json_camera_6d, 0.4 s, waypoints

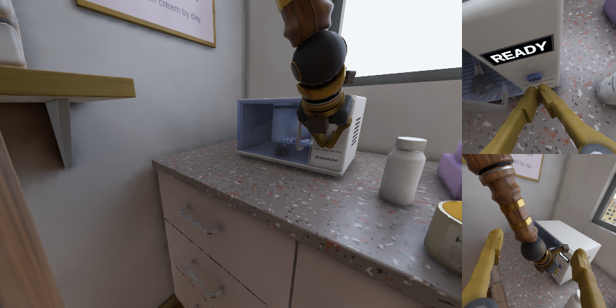R 161 -194 120, -26 -20 94, 96 -4 26, 100. L 227 -31 404, 47 53 71, 76 18 -63, 0. Camera 189, -1 -96 -28
{"right": {"position": [0.161, -0.194, 0.120], "rotation": [0.017, -0.980, -0.199, 0.964, -0.037, 0.262], "gripper": 0.100}, "left": {"position": [0.227, -0.031, 0.404], "rotation": [0.458, -0.830, 0.317, 0.756, 0.177, -0.630], "gripper": 0.000}}

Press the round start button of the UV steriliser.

{"right": {"position": [0.161, -0.194, 0.120], "rotation": [0.017, -0.980, -0.200, 0.964, -0.037, 0.262], "gripper": 0.100}, "left": {"position": [0.237, -0.035, 0.415], "rotation": [0.453, -0.836, 0.309, 0.755, 0.176, -0.632], "gripper": 0.000}}
